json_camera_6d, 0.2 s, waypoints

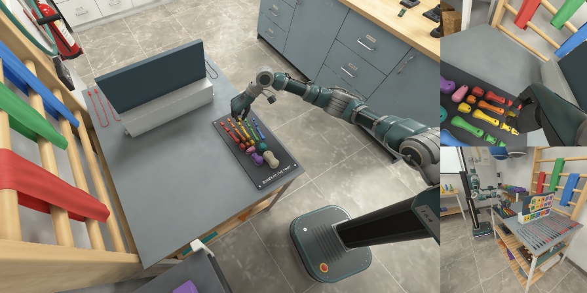R 92 -126 982, 4 54 84, -93 33 -17, 2, tips 14 33 125, 16 57 126, 6 44 70, -10 41 62, -21 40 57. Base. Camera 1692, -2 -48 -88
{"arm": {"position": [0.092, -0.126, 0.982], "rotation": [0.369, 0.776, -0.511, -0.929, 0.332, -0.166], "gripper": 0.002, "thumb": [0.014, 0.033, 0.125], "index": [0.016, 0.057, 0.126], "middle": [0.006, 0.044, 0.070], "ring": [-0.010, 0.041, 0.062], "little": [-0.021, 0.040, 0.057]}, "base": [0.000, 0.000, 0.000]}

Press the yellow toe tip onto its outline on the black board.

{"arm": {"position": [0.081, -0.159, 1.002], "rotation": [0.393, 0.767, -0.508, -0.918, 0.353, -0.177], "gripper": 0.000, "thumb": [0.015, 0.037, 0.124], "index": [0.016, 0.054, 0.125], "middle": [0.006, 0.044, 0.070], "ring": [-0.010, 0.040, 0.063], "little": [-0.021, 0.039, 0.058]}, "base": [0.000, 0.001, 0.001]}
